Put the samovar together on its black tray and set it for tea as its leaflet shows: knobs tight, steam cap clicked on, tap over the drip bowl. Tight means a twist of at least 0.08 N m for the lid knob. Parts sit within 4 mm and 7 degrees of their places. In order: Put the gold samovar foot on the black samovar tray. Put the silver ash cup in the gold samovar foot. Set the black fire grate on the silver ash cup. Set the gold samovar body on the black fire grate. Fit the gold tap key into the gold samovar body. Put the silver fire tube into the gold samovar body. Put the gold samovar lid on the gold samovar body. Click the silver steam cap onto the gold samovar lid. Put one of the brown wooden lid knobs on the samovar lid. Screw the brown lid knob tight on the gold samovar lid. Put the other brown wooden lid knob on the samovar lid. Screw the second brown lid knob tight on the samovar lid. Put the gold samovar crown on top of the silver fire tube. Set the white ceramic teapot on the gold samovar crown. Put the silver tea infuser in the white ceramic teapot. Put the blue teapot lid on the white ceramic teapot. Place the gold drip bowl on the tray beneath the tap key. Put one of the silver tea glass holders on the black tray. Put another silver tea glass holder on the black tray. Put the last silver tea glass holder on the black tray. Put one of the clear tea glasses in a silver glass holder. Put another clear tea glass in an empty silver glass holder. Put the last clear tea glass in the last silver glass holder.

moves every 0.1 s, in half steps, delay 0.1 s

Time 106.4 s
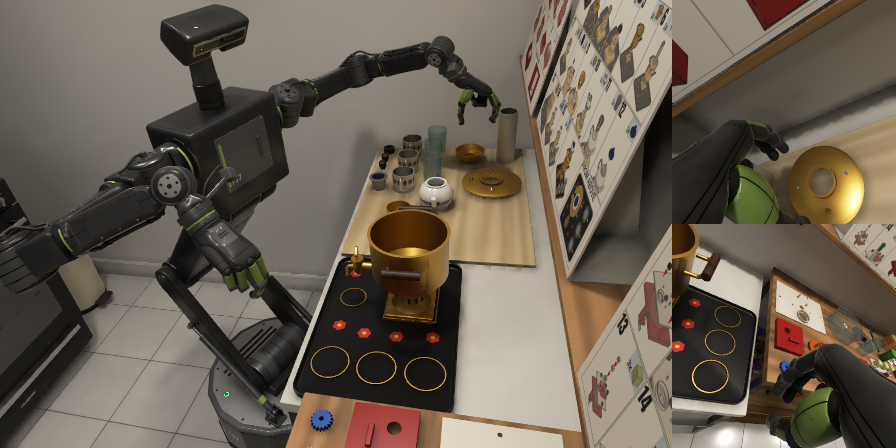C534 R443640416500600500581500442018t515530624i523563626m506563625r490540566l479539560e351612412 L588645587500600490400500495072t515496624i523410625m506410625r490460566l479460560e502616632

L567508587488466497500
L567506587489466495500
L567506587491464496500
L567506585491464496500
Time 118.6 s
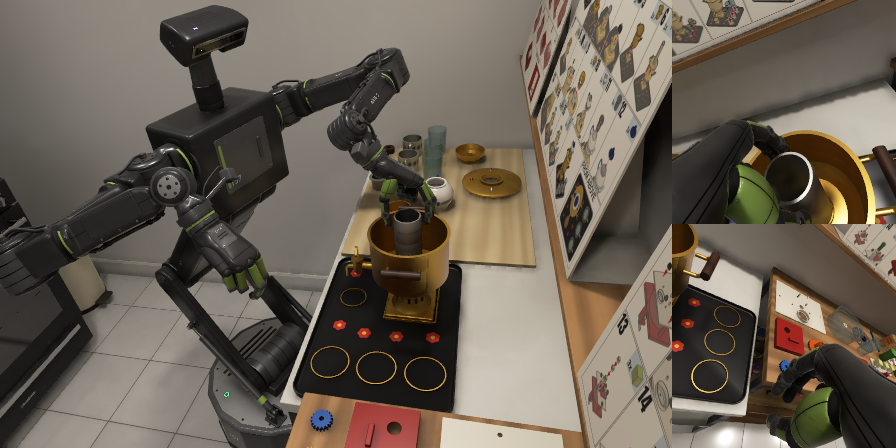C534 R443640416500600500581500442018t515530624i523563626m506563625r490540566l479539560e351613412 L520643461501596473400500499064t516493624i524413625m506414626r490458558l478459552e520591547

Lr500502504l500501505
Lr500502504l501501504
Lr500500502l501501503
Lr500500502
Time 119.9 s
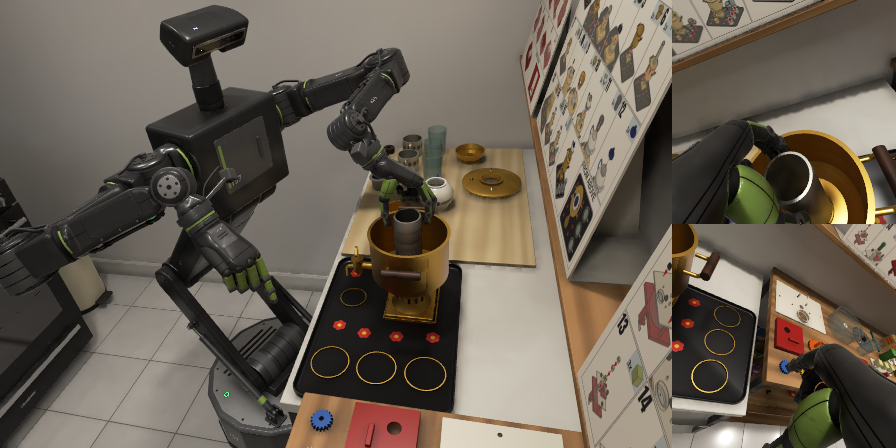C534 R443640416500600500581500442070t515489623i515605624m506544576r490540566l479539560e351613412 L520643461501596473400500499065t516493624i524414626m507413626r490460566l479461560e520591547

Rm500500498
L500490504
L500476504
L499466502
L499464502
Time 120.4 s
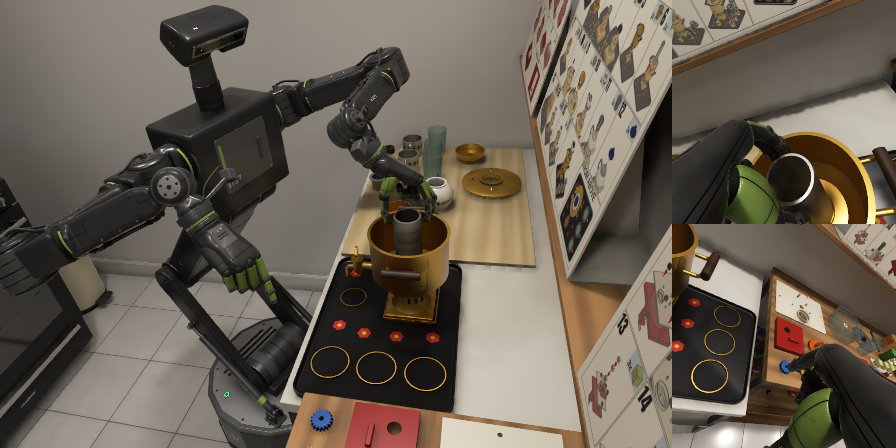C534 R443640416500600500581500442071t515488623i515605624m506544574r490540566l479539560e351613412 L520640462501596473400500499065t516493624i524414626m507413626r490460566l479461560e519590547

L498472504
L500484504
hold
hold
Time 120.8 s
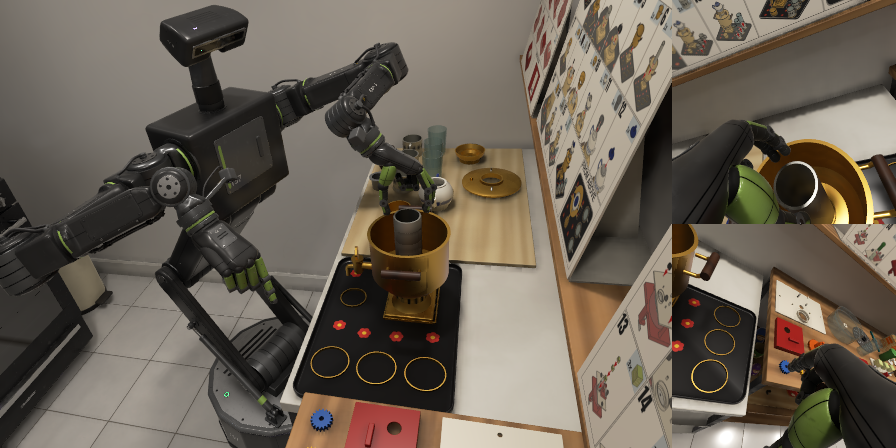C534 R443640416500600500581500442071t515488623i515605624m506544574r490540566l479539560e351613412 L520635462501596473400500499065t516493624i524414626m507413626r490460566l479461560e519588548

hold
Li499499500m500502499
Lt499505500i497494500m499514495
Lt500511500i495487500m498534479
Lt500516499i494484498m499538462
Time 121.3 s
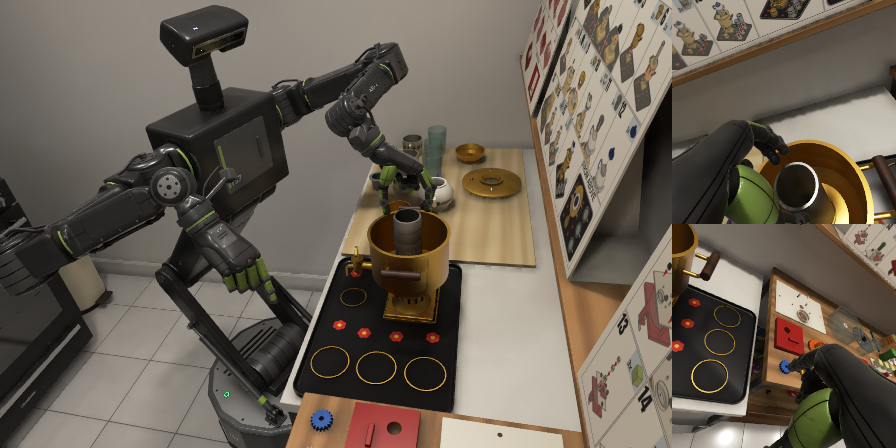C534 R443640416500600500581500442071t515488623i515605624m506544574r490540566l479539560e351613412 L520635462501596473400500499064t515495625i522410626m506423622r490460566l479461560e519588548

Lt500515499i494488498m501526460
hold
Lm501503490
Lm500501494
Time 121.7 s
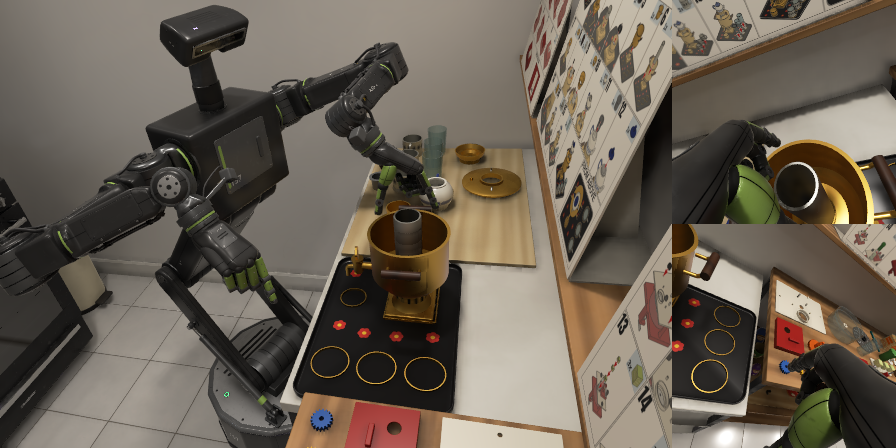C534 R443640416500600500581500442071t515488623i515605624m506544574r490540566l479539560e351613412 L520635462501596473400500499071t515512623i515394624m506457579r490460566l479461560e519588548

Lm500500495
hold
hold
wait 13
R497496501510506491500t500510501i500490501 L499474502500504500500t500484502i500515502
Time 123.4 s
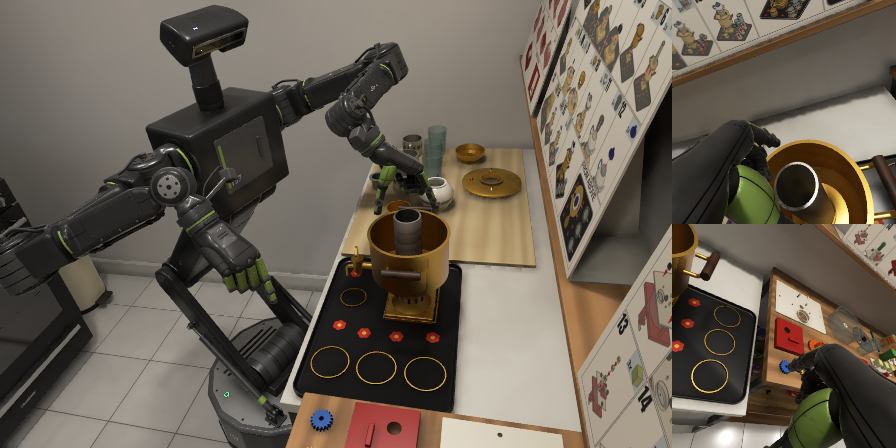C534 R443640416500600500581500442071t515488623i515605624m506544574r490540566l479539560e351613412 L520635462501596473400500499072t515512623i515394624m506457574r490460566l479461560e519588548

R497496501520512485500t500511501i500488501 L499446502500508500500t500482499i500516500
R496496500523516482500t500513500i500487499 L498418504500514500500t500484496i500514496e490466513
R495496502524516480500t500510496i500487489 L500404504502516501500t500489489i500512486e485458515
R495496502522514479500t500512489i501486483 L503394503502518501500t501490485i501512484
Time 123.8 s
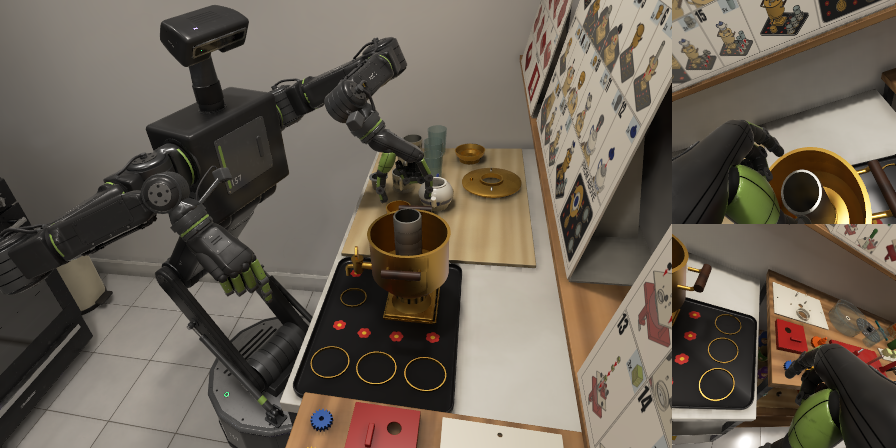C534 R443640416509599511577500436053t515500624i515592625m506544574r490540566l479539560e347613414 L520625461499596473400500504046t515495622i515411624m506457574r490460566l479461560e518584550

R496496500522514479500t501512483i501489485 L504394502503518499500t501489487i501510488
R496498500522514479500t501510487i501490493 L511396505501518498500t501487493i501509495
R495498502521516477500t501512492i501490498 L521412507500520500500i501509499
R494498504519516476500t501510498i502488500 L541472516500520500500t501489499i501511500
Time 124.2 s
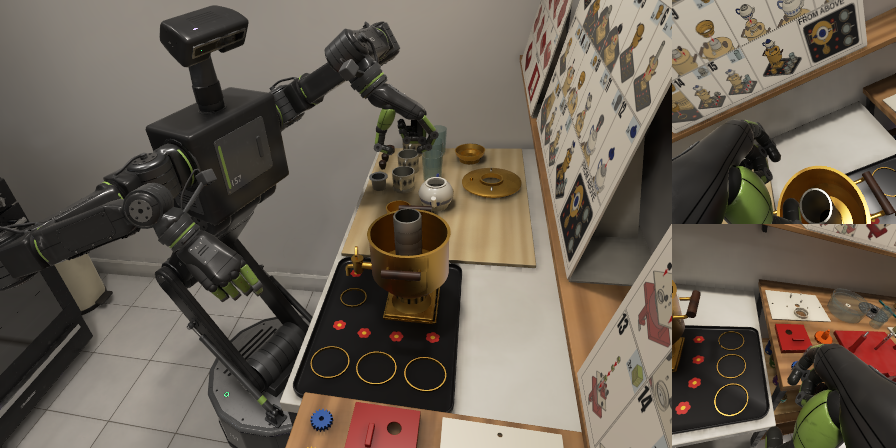C534 R443640416526593526570500428029t516515609i516575608m506544574r490540566l479539560e339615419 L521603462496597475402500518025t517481607i516426608m506457574r490460566l479461560e514576552

R497498503519514478500t501511499i501495500 L558538522500518500500i501505500e529532537
R499496502512508488500t501508500i501495500 L565578522500518500500i501505500e536548542
L559586520500518500500t500501500i500501500e533552539
Rt500499500 L555588518502518501500t499504499i500505498r500499499l500500499
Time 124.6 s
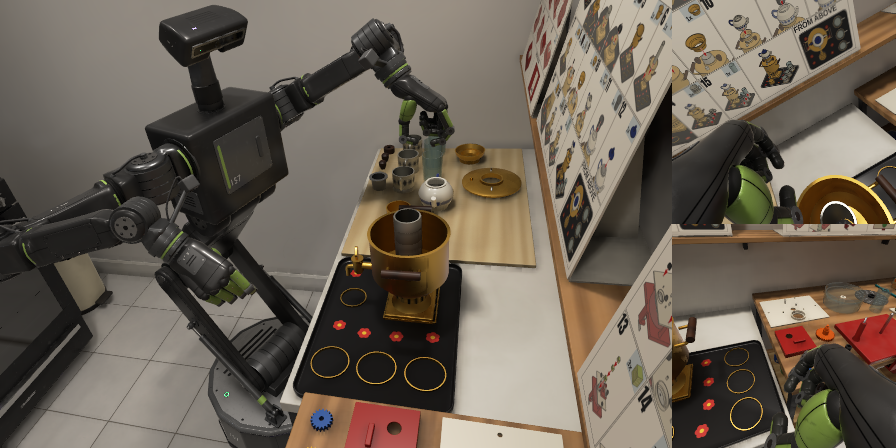C534 R443639416542584534563500422010t517529607i518565608m506544574r490540566l479539560e332615425 L534609466492597477406500533009t518470606i518436608m506457574r490460566l479461560e521585561

Rt500500499 L552586516500518500500t500501500i500501500r500499500l501500500
Rt500498500 L551586518501518498500t500499499i500503499l500500499
R498498504t500502499i500496499m500500499r500500499l500500499 L553586519501518498500t501493498i501506498m500500498r500500498l500499498
Rt500502500i499500500m501500500r500501500l500501500 L555586520500518500500t500499500i500501500m500500501r500501500l500500501e514550528
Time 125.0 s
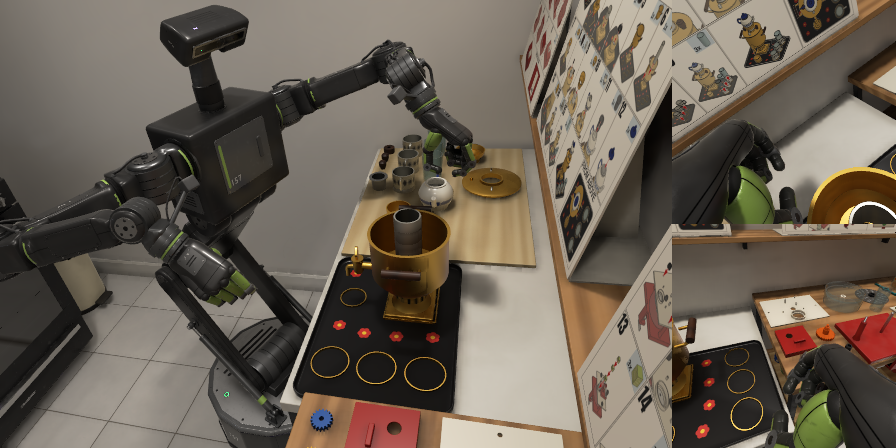C534 R443639416542584534563500422010t518529606i518563608m506544574r490540566l479539560e332615425 L545628469489597479411500546009t517471606i518438607m506457574r490459566l479461559e526597567

Rt500504499i500497499m500500499r500500499l500500499 L555586520500518500500t500496499i500503499m500500499r500500498l500500499e511548525
Rt500501500i500502500m500500501r500500501l500500501 L553586519500518500500t500501502i499496502m500499502r500500501l500500501e509550519
L552586516500518500500e507548510
Ri500502501 L554586517501518498500
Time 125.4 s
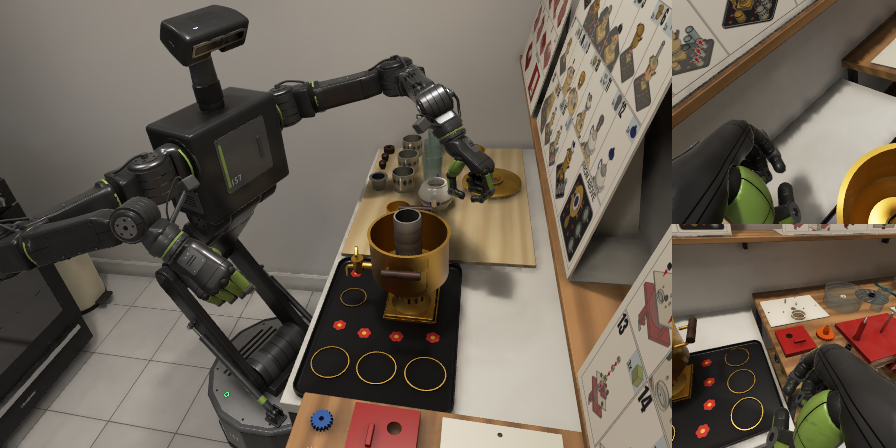C534 R443639416542584534563500422006t518531606i518562607m506543574r490540566l479539560e332615425 L557647472486597482418499558006t518468606i518439607m506457574r490460565l479461559e528607571

L554582517499518497500i500499500
L553584519498518499500
L553586519500518500500
L554586517501518498500
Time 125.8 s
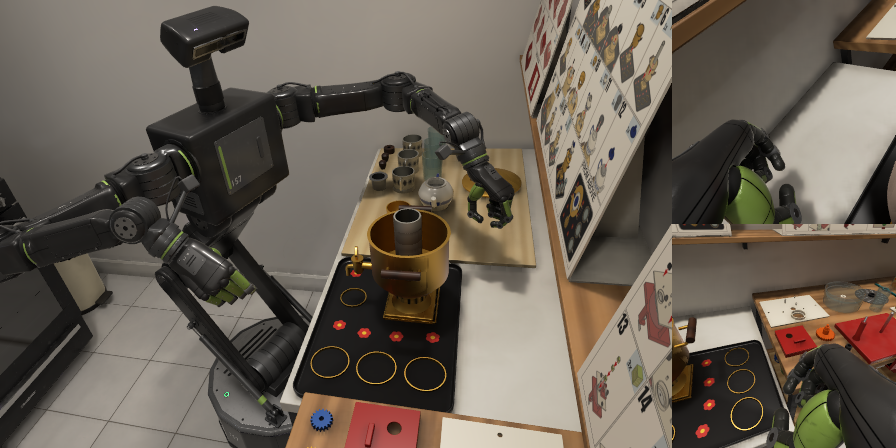C534 R443639416542584534563500422008t517531606i518563608m506543575r490540566l479539560e332616425 L569666476485598484427499568008t518469607i518437608m506456575r490460566l479461559e528619570

L552582516499518497500
L544570515499516497500
L533550510501512498500
L517526505
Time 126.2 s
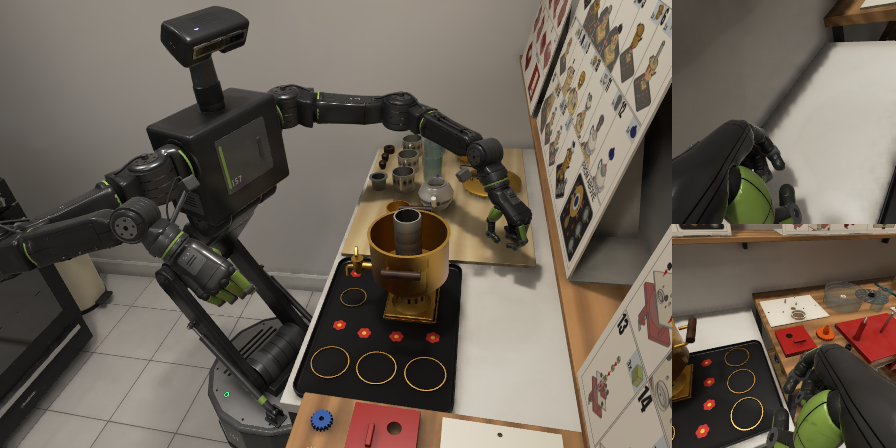C534 R443639416542584534563500422008t517531606i518563608m506543575r490540566l479539560e332616425 L578682479484598486435500576008t518469607i518437608m506456575r490460566l479461559e527627565

L503508503
hold
hold
hold
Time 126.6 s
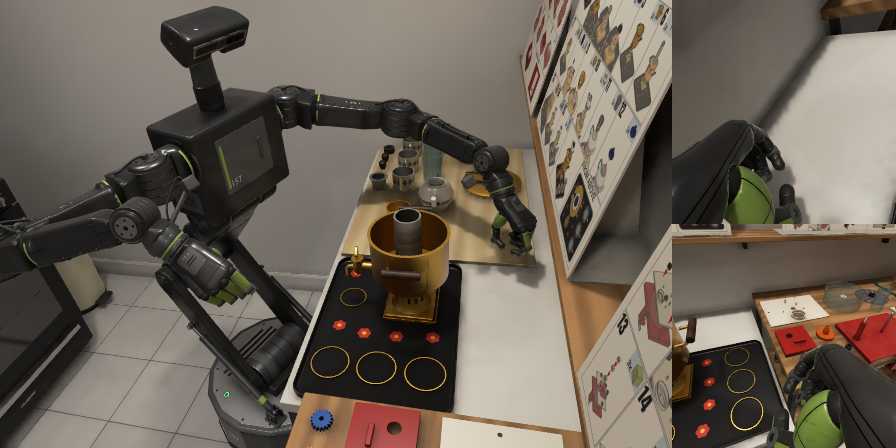C534 R443639416542584534563500422008t517531606i518563608m506543575r490540566l479539560e332616425 L580685479484598487437499578008t518469607i518437608m506456575r490460566l479461559e526630563

hold
R500498504
R499498506
hold
hold
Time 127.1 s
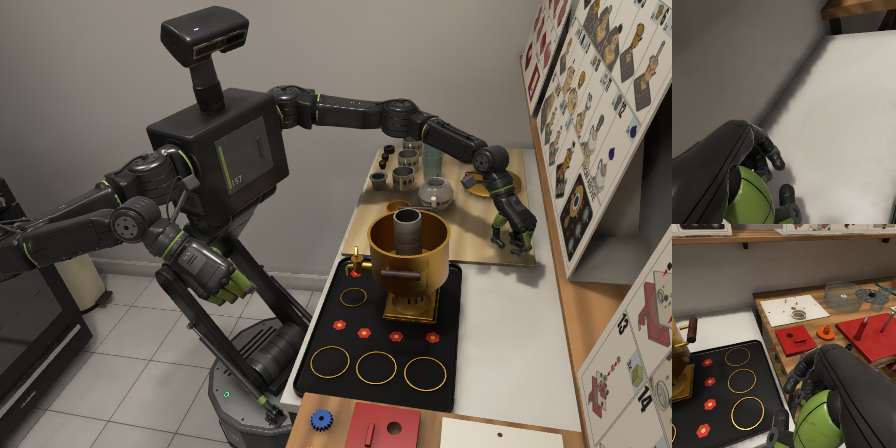C534 R443639417542584534563500422008t517531606i518563608m506543575r490540566l479539560e332616425 L580685479484598487437500578008t518469607i518437608m506456575r490460566l479461559e526629563

hold
B499504504
B495516516
R501496507 B490531532
R503492517498500499500 B485543544
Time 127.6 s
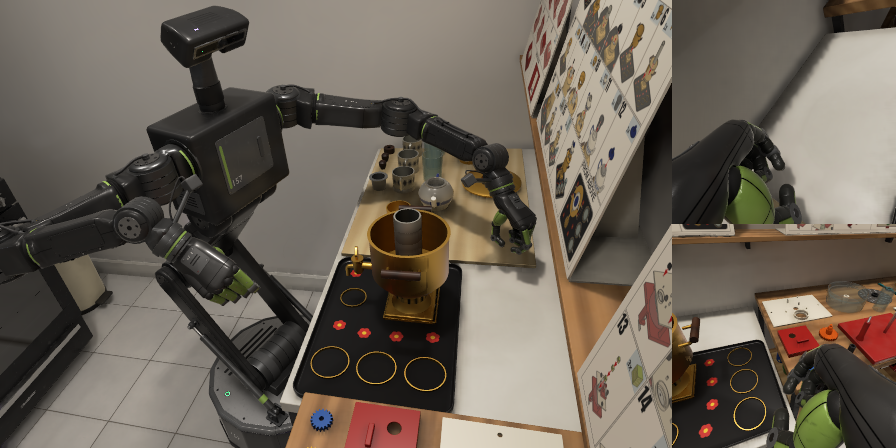C534 R447640420541584536565501424008t517531606i518563608m506543575r490540566l479539560e339616428 L583685487485598488435499576008t518469607i518437608m506456575r490460566l479461559e527629575

B483547549
B484544546
B488534536
B494519519
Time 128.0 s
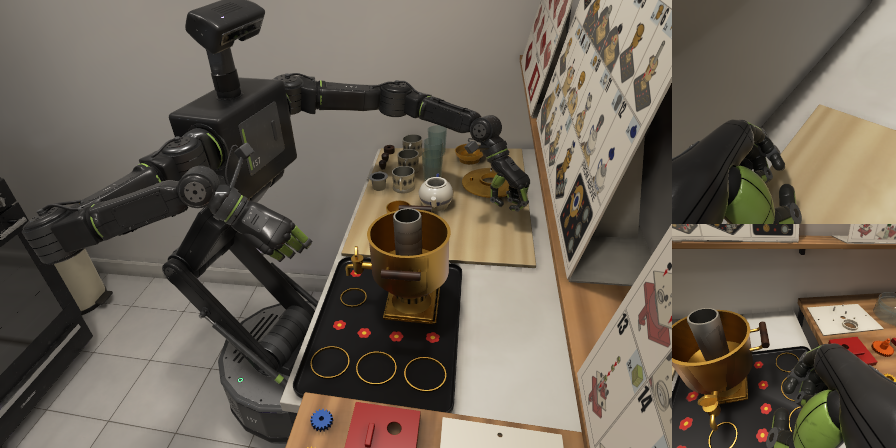C534 R467639447536584540574500433008t518531606i518563608m506543575r490540566l479539560e355616436 L593686530486598484425500567008t518469607i518437608m506456575r490460566l479461559e526629603

B498510510
B499516517
B498530532
B496543545
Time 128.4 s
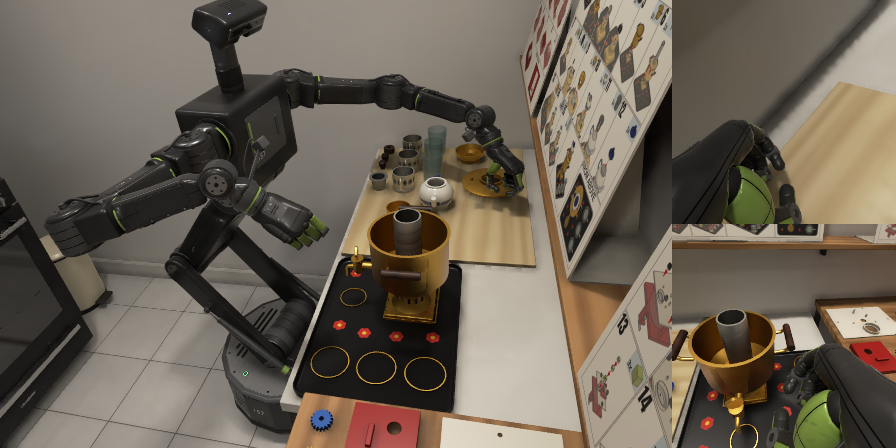C534 R473640454535583543577500437008t518531606i518563608m506543575r490540566l479539560e363616441 L595685543487598485422499563008t518469607i518437608m506456575r490460566l479461559e525629616

B495550550
R502492516 B496547546
B497535535
B498518519
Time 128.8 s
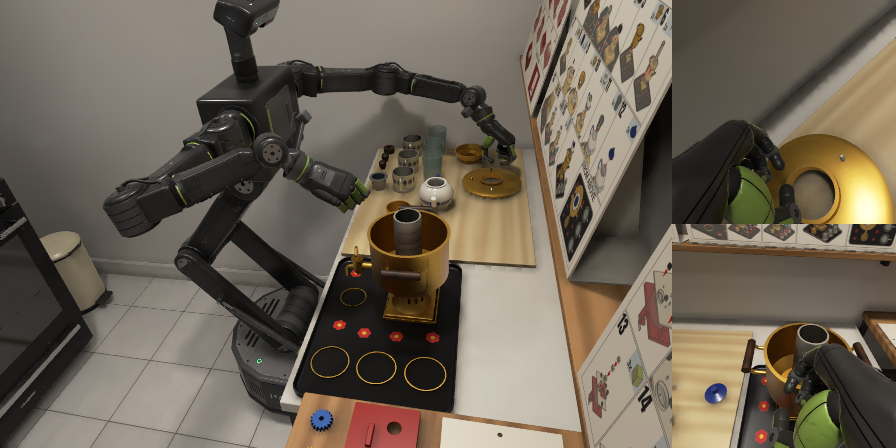C534 R496638489527584546586500449008t518531606i518563608m506543575r490540566l479539560e390616456 L603686596489598481413500550008t518469607i518437608m506456575r490460566l479461559e522629655

hold
hold
hold
hold
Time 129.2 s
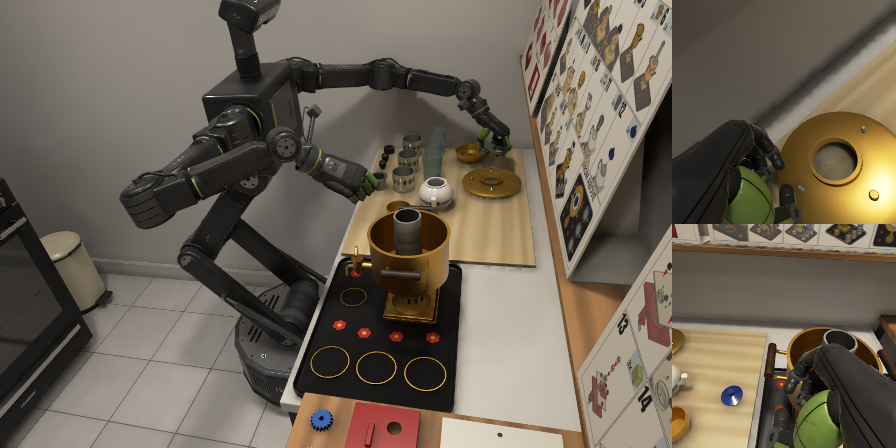C534 R497640489527584548587500451008t518531606i518563608m506543575r490540566l479539560e391616457 L602685598490598483413500549008t518469607i518437608m506456575r490460566l479461559e521629657

hold
L500498509498500499500
hold
hold
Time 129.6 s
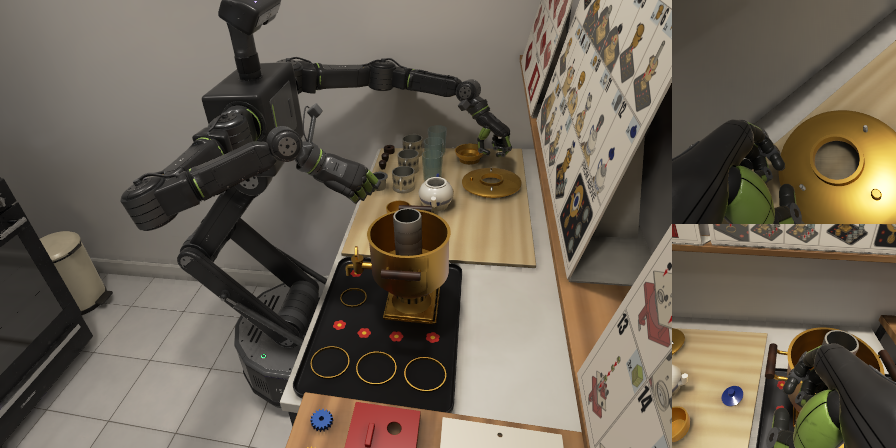C534 R498639491527584547587500451008t518531606i518563608m506543575r490540566l479539560e392616457 L603685600490598482413500549008t518469607i518437608m506456575r490460566l479461559e521630657

hold
R502498505
R518504519 L498490499
R537510534 L497482497
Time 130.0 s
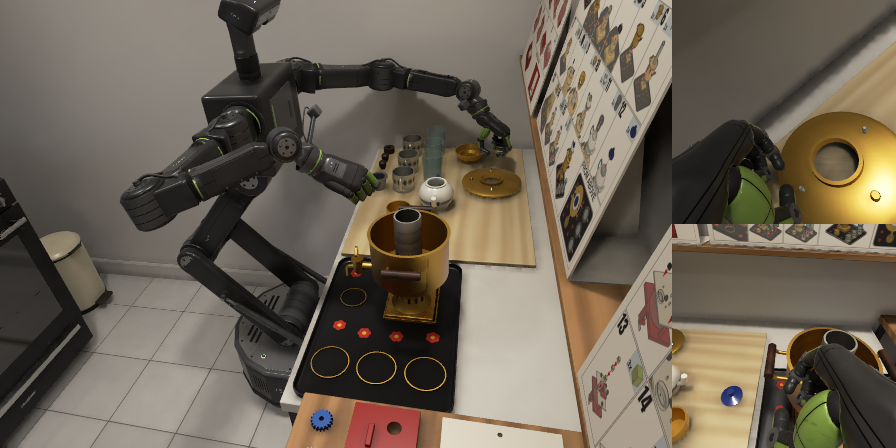C534 R499639491527584547587500451008t518531606i518563608m506543575r490540566l479539560e394616456 L603685599490598482413500549008t518469607i518437608m506456575r490460566l479461559e521629657

R557518549 L499492497
R571520562 L499510497
R579522568 L498512499
R577522567
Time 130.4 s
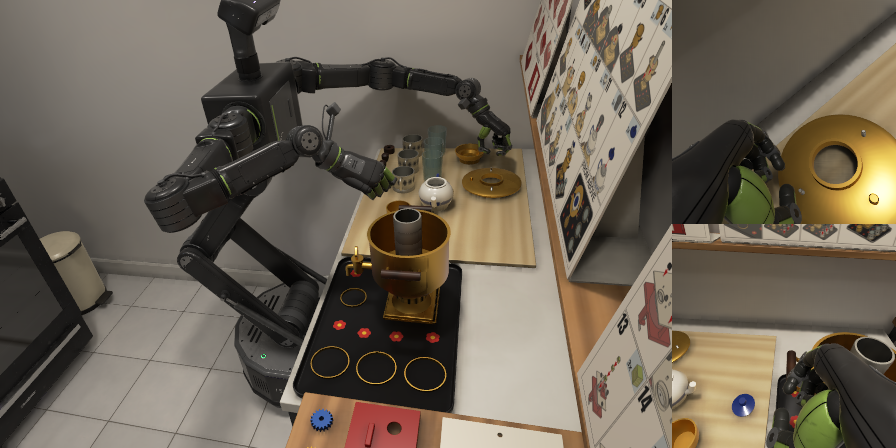C534 R510643500526584548587500451008t518531606i518563608m506543575r490540566l479539560e409615452 L603685598490598482413500549008t518469607i518437608m506456575r490460566l479461559e521629657

R577522567
R576522566e614506514
R577524569
R577522567
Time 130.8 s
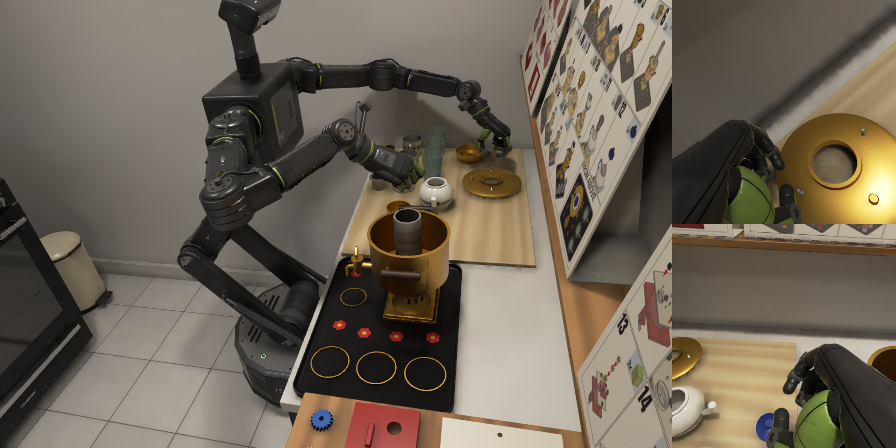C534 R530649516526584548587500451008t518531606i518563608m506543575r490540566l479539560e441618455 L603685598490598482413500549008t518469607i518437608m506456575r490460566l479461559e521629657

R578522565
R576522565 L497498501
R576524565
R576524565
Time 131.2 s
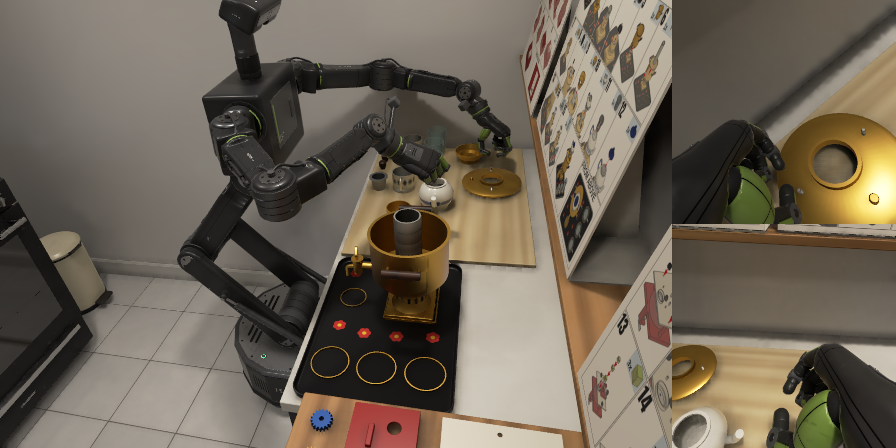C534 R547654530526584547587500451008t518531606i518563608m506543575r490540566l479539560e462621465 L603685598490598482413500549008t518469607i518437608m506456575r490460566l479461559e521629657

R576524565
R578522565
R579522564
R577522563
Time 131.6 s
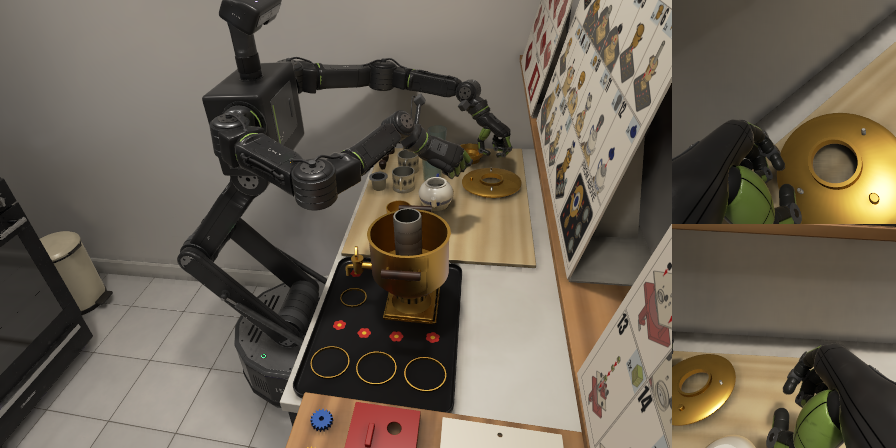C534 R564660544526584547587500451008t518531606i518563608m506543575r490540566l479539560e478624479 L603685598490598482413500549008t518469607i518437608m506456575r490460566l479461559e521629657

R579524564
R579524564
R577528563
R572536558
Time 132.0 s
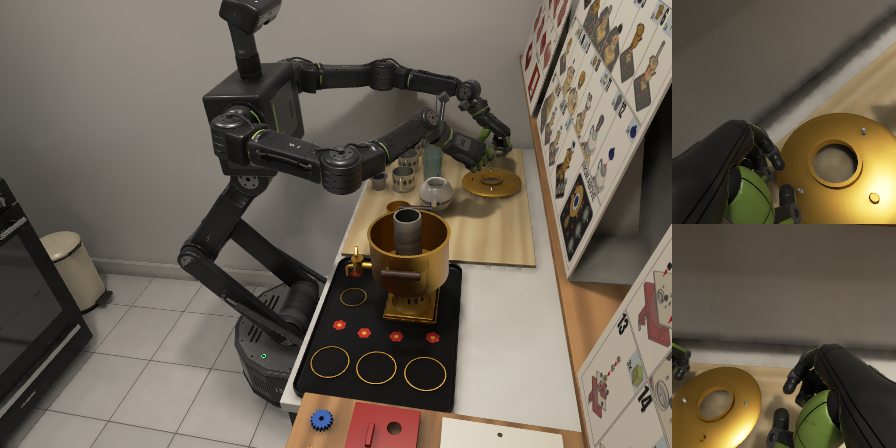C534 R580665557526584547587501451008t518531606i518563608m506543575r490540566l479539560e488626494 L603685599490598482413500549008t518469607i518437608m506456575r490460566l479461559e521629657

R560556547
R546572534
R527572518
R509558504
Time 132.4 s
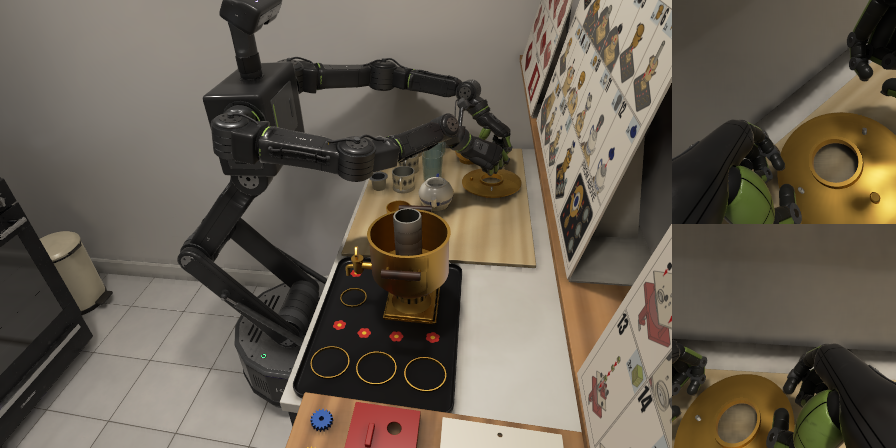C534 R594679569526584547587501451008t518531606i518563608m506543575r490540566l479539560e495633517 L603685599490598482413500549008t518469607i518437608m506456575r490460566l479461559e521629657

R500532496
R497508497501500498500
hold
R497498497
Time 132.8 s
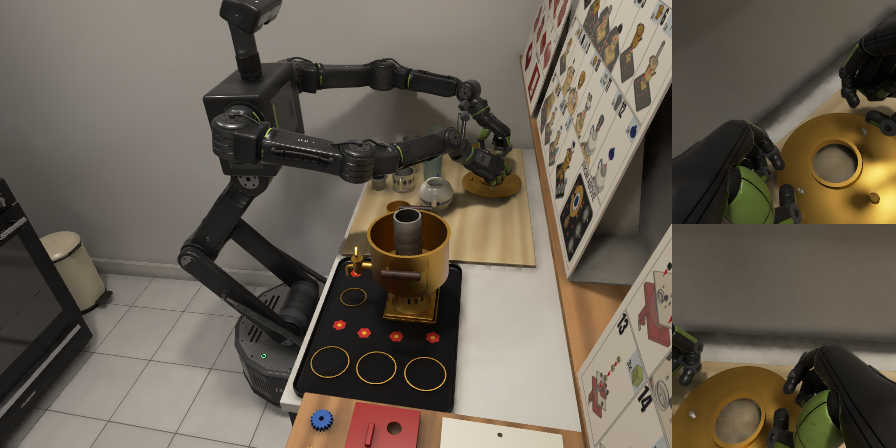C534 R595685569527584548587500451008t518531606i518563608m506543575r490540566l479539560e495636518 L603685598490598482413500549008t518469607i518437608m506456575r490460566l479461559e521629657

hold
hold
L495498496
R495496496
R495496496
